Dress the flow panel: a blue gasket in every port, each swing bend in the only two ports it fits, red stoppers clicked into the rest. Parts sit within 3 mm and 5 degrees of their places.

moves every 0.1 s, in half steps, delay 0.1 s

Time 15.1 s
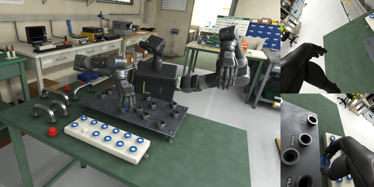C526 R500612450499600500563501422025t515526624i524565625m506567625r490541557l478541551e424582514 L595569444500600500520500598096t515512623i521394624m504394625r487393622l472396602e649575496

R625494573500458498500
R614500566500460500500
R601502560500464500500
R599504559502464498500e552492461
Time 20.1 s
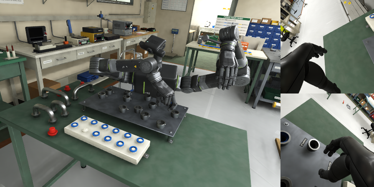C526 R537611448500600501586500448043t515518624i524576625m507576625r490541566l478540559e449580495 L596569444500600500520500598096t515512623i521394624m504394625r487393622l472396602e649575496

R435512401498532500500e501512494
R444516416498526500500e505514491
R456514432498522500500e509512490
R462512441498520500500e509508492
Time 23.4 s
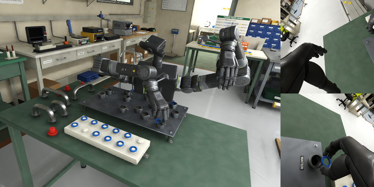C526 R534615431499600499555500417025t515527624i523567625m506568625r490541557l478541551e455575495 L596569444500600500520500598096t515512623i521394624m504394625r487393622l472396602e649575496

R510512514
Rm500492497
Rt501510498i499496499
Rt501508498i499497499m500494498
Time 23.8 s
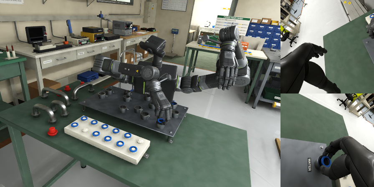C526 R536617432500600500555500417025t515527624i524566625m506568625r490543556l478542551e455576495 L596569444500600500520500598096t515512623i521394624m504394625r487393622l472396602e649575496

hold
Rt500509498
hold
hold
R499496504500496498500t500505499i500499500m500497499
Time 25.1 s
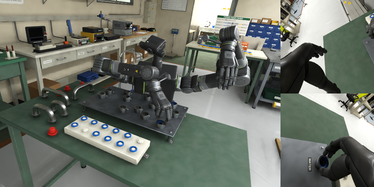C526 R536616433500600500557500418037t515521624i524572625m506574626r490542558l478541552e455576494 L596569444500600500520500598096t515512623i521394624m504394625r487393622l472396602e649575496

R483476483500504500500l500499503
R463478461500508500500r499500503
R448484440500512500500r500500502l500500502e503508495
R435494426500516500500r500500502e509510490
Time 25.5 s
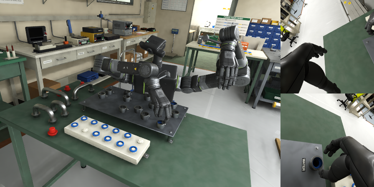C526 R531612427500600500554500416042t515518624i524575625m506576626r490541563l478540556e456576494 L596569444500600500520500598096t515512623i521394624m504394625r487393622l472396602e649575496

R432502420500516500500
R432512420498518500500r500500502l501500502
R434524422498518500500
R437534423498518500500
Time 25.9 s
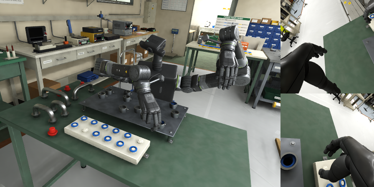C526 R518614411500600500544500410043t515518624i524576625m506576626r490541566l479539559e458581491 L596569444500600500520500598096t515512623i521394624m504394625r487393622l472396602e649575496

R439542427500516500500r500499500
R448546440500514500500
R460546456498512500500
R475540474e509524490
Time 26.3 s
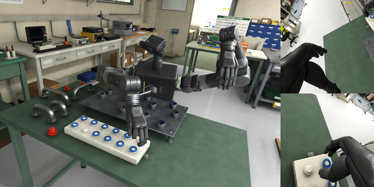C526 R507623397500600501534501406043t515518624i524576625m506576626r490540566l479539559e462588487 L596569444500600500520500598096t515512623i521394624m504394625r487393622l472396602e649575496

R488530490e502510498
R496516501e500506498
hold
hold
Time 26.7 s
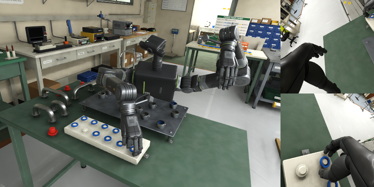C526 R505628394500600500532500405043t515518624i524576625m506576626r490540566l479539559e461590487 L596569444500600500520500598096t515512623i521394624m504394625r487393622l472396602e649575496

hold
hold
Rt500506500i500494500m500494500
Rt500511500i500489500m500488500
Rt500512500i500488500m500487500
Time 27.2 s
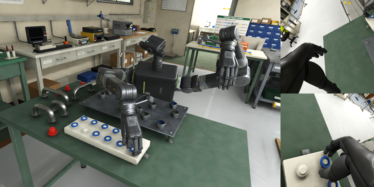C526 R505628394500600500532500405033t515523624i524570626m506571626r490540566l479539559e461590487 L596569444500600500520500598096t515512623i521394624m504394625r487393622l472396602e649575496

R498498502t500502500i500499500m500499500
Rt500505498i499499499m500499498r500501499l500500499
Rt501511496i499497498m500496497r500500497l500500497
Rt501513496i499494498m500494497
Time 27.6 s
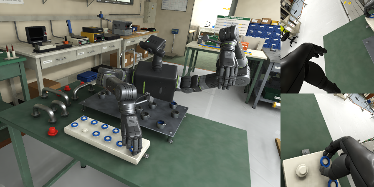C526 R505628394500600500532500405026t515527624i523567625m506568625r490540565l479539558e462590487 L596569444500600500520500598096t515512623i521394624m504394625r487393622l472396602e649575496

Rm500494498r500500497
R501486506t500507499i500496499m500495499r500500497l501501498
R503466508r500500497l501501498
R519448527500498498500r500500497l501501498
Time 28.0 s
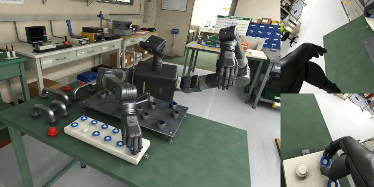C526 R505626394500600500532500405026t515527624i524567625m506568625r490540561l479540555e462589487 L596569444500600500520500598096t515512623i521394624m504394625r487393622l472396602e649575496

R542438556500494498500r500500497l500500498
R565440587500490500500e478450526
R580450604500488500500t500509498r500501497l500500498e478452528
R588464613500486500500t501510498i499495499m500494498e486452527
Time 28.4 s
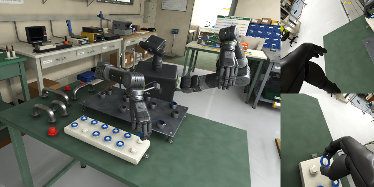C526 R517615409500600500538500407026t515527624i524566625m506568625r490540558l479540553e458579492 L596569444500600500520500598096t515512623i521394624m504394625r487393622l472396602e649575496

R588476613502486500500t501512497l500501498
R590484615502486500500i499494499m500493498r499501499
R590490615502488500500t501513497
R590498615500488500500r499502499e518468513
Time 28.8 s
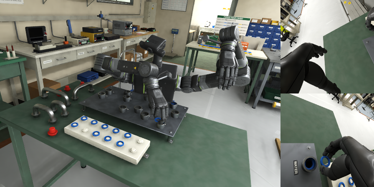C526 R535612431500600500546500411025t515527624i524566625m506567625r490541556l478541551e457572496 L596569444500600500520500598096t515512623i521394624m504394625r487393622l472396602e649575496

R590504617500486500500e530466511
R585510610500486500500e534474507
R575514597502488498500e533482503
R557518574502492498500e533486501
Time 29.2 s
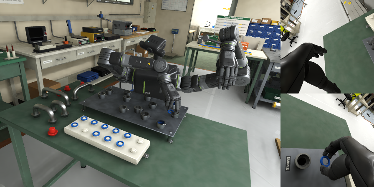C526 R553614452500600499554500416025t515527624i524566625m506567625r490543556l478541551e463566498 L596569444500600500520500598096t515512623i521394624m504394625r487393622l472396602e649575496

R534518547
R516516526500498500500t500508498i499496499m500494498
R506506511500498500500
R501500504
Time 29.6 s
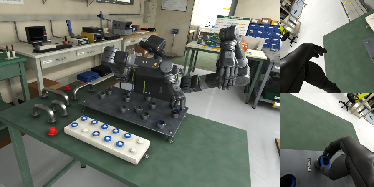C526 R558617459500600500555500417025t515527624i524566625m506567625r490543556l478541551e466565498 L596569444500600500520500598096t515512623i521394624m504394625r487393622l472396602e649575496

Rm500495498
hold
hold
R496498501500498500500t500505499i500498499m500497499
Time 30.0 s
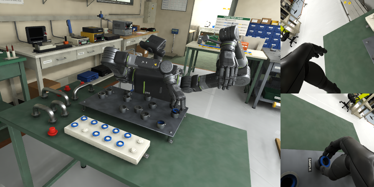C526 R558617459500600500556500417025t515527624i524566625m506567625r490543556l478541551e466565498 L596569444500600500520500598096t515512623i521394624m504394625r487393622l472396602e649575496

R496498501500496500500t500500501i500499500m500500501
R496498501t500499500i500501500m500501500
Rt500499500i500502500m500502500
Rt500498499i500503500m500503499
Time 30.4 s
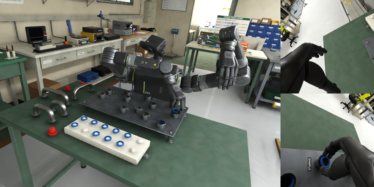C526 R557617458500600500557500418029t515525624i524567625m506569626r490543556l478541551e466566497 L596569444500600500520500598096t515512623i521394624m504394625r487393622l472396602e649575496

R498496502t500497500i500503500m500503500
R498490502t500494500i500507500m500506500r500500503l500500502
R496484501r500499504l500499503
R487478494m500504500r500498507l501498506
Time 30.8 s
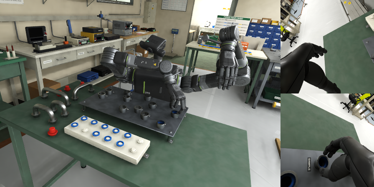C526 R557616458500600500557500418039t515520624i524574625m506574625r490542558l478541553e466565498 L596569444500600500520500598096t515512623i521394624m504394625r487393622l472396602e649575496

R475476482500502500500t500498500l501498505
R451480459500506500500r500501504l500500503
R427486439500508500500r500500502l500500502
R408490424500510500500r500500502l500500502e452522502
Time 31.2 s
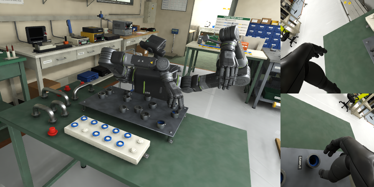C526 R549612451500600500555500416043t515518624i524575625m506576625r490542564l478540557e460567498 L596569444500600500520500598096t515512623i521394624m504394625r487393622l472396602e649575496

R399492417500512500500e454524502
R399498415500512500500e458526501
R399504415500512500500r500499501e463532496
R401510417498512500500e469532495
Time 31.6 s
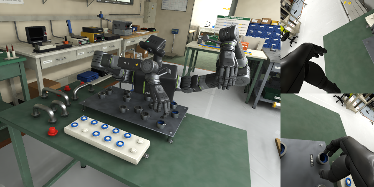C526 R529612434500600501548501412043t515518624i524575625m506576625r490541565l478539559e451573498 L596569444500600500520500598096t515512623i521394624m504394625r487393622l472396602e649575496

R399514415498514500500e473534494
R401520417500514500500e482534491
R401526417500512500500e488536488
R404530419498512500500
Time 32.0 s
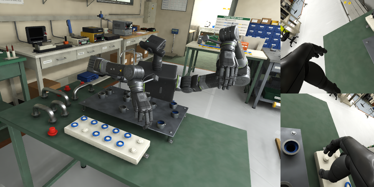C526 R509617417500600501540501408043t515518624i524575625m506576625r490540566l478539559e447579497 L596569444500600500520500598096t515512623i521394624m504394625r487393622l472396602e649575496

R406532422498512500500
R418538434498512500500
R439538451498508500500
R465534471
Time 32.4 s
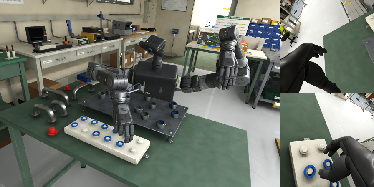C526 R493624403500600500533500406043t515518624i524575625m506576625r490540566l478539559e446587493 L596569444500600500520500598096t515512623i521394624m504394625r487393622l472396602e649575496

R484528488
R494516499
R496506503500502500500
hold
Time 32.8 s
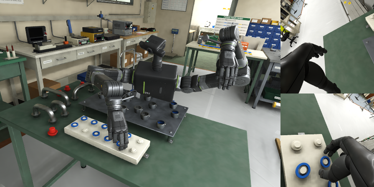C526 R491628401500600500532500405043t515518624i524575625m506576625r490540566l478539559e446589493 L596569444500600500520500598096t515512623i521394624m504394625r487393622l472396602e649575496

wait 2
Rt500503500i500498500m500497500
Rt500508500i500492500m500491500
Rt500512500i500489500m500488500
Rt500511500i500489500m500489500
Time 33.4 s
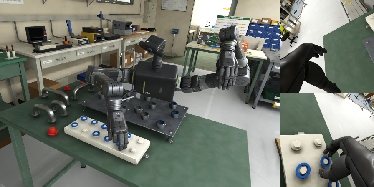C526 R491629401500600500532500405033t515523624i524571625m506571626r490540566l478539559e446589493 L596569444500600500520500598096t515512623i521394624m504394625r487393622l472396602e649575496

Rt500503499i499499500m500498499
Rt501508498i499500499m500497498r500500498l501500498
Rt501512497i499498499m500496497r500500497
Rt501508498i500498499m500496498l501501497
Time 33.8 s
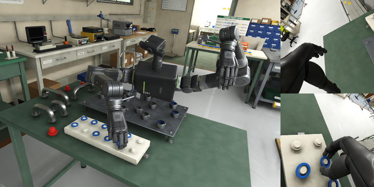C526 R491629401500600500532500405026t515526624i524567625m506568625r490540565l479539558e446589493 L596569444500600500520500598096t515512623i521394624m504394625r487393622l472396602e649575496

R498494502t501509498i500495499m500494498r500500497
R501478504t500508498r500500497l501500498
R504462512500498500500l500500498e507480505
R518450538500494500500t500509498r500500497l500500498e493468517
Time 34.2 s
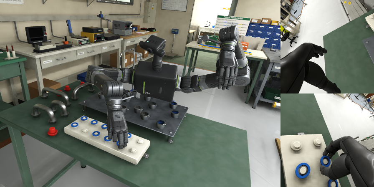C526 R491626401500600500532500405025t515527624i524567625m506567625r490540561l479540555e446588493 L596569444500600500520500598096t515512623i521394624m504394625r487393622l472396602e649575496

R533450566500490500500
R543462588500486500500r500501497l500501498
R548472597500484500500t501511497i499496499m500494498l500501498
R551480601500484500500t501512497i499495499m500493498r500501498l500501498e469478531
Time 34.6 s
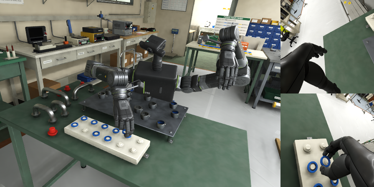C526 R498618414500600500539500408025t515527624i524566625m506567625r490540558l478541553e440582499 L596569444500600500520500598096t515512623i521394624m504394625r487393622l472396602e649575496

R553484601500484500500t501514497i499494499m499492498r500501498l500501498e474480529
R553488601500484500500e480480526
R551492599502484498500r500501499e484482523
R548494593502484498500r500502499
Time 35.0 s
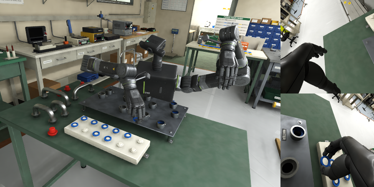C526 R509616434500600499549500413025t515527624i524566625m506567626r490541556l478542551e436577505 L596569444500600500520500598096t515512623i521394624m504394625r487393622l472396602e649575496

R542498582502486500500
R530504558
R516510536500496500500
R505508517t500511497i499495499m501494498
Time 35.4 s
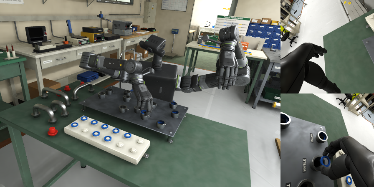C526 R517616448500600500555500417025t515527624i524566625m506567626r490543556l478542551e434576507 L596569444500600500520500598096t515512623i521394624m504394625r487393622l472396602e649575496

Rt500509498i499496499m501495498
R498498502502500500500
hold
hold
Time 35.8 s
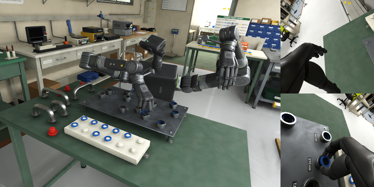C526 R517617449500600500556500417025t515527624i524566625m507567625r490543556l478542551e434576507 L596569444500600500520500598096t515512623i521394624m504394625r487393622l472396602e649575496

hold
R498498500500498500500t500505499i500498499m500497499
R498498498500496500500t500501500i500500501m500500501
Rt500499500i500501500m500501500
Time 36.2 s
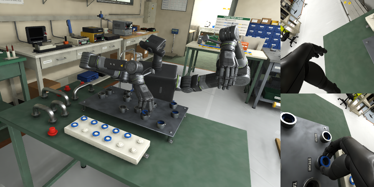C526 R517617449500600500557500418026t515526625i524567625m507568626r490543556l478542551e434576507 L596569444500600500520500598096t515512623i521394624m504394625r487393622l472396602e649575496

Rt500498500i500502500m500502500
Ri500502499m500502499
Rt500497500i500503500m500503500
R498492502t500493500i500507500m500507500r500498504l500499503
